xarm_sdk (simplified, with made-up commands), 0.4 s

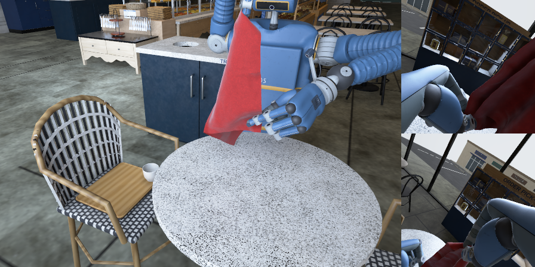R 742 81 1274, 22 8 -97, 91 33 24, 0, tips 26 64 197, 30 89 199, 11 72 101, -19 70 90. L 782 156 952, 21 -82 -53, -97 -24 0, 0, tips 28 -57 199, 35 -79 199, 11 -72 101, -18 -69 90. Camera 1571 354 1345, -79 -39 -48, -45 90 1
right.set_servo_cartesian([742.4, 81.1, 1273.8, 166.1, -0.1, 110.0])
right.set_gripper_position(0)
right.move_thumb(26.0, 64.5, 197.4)
right.move_index(30.1, 88.5, 199.3)
right.move_middle(11.1, 72.2, 101.1)
right.move_ring(-18.6, 69.7, 90.0)
left.set_servo_cartesian([781.6, 155.9, 952.2, -180.0, -58.1, -75.9])
left.set_gripper_position(0)
left.move_thumb(27.5, -57.2, 199.2)
left.move_index(35.3, -79.1, 199.3)
left.move_middle(10.8, -72.0, 101.4)
left.move_ring(-18.4, -69.1, 89.9)

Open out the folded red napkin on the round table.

right.set_servo_cartesian([743.1, 78.8, 1274.3, 165.1, 0.9, 112.0])
right.move_thumb(27.3, 72.8, 194.9)
right.move_index(31.2, 81.0, 197.0)
right.move_middle(11.1, 72.3, 101.2)
right.move_ring(-18.6, 69.6, 90.1)
left.set_servo_cartesian([782.4, 156.4, 952.5, -179.4, -57.6, -79.4])
left.move_thumb(28.6, -86.7, 188.9)
left.move_index(35.3, -56.4, 189.7)
left.move_middle(10.8, -71.8, 101.8)
left.move_ring(-18.4, -69.2, 89.9)
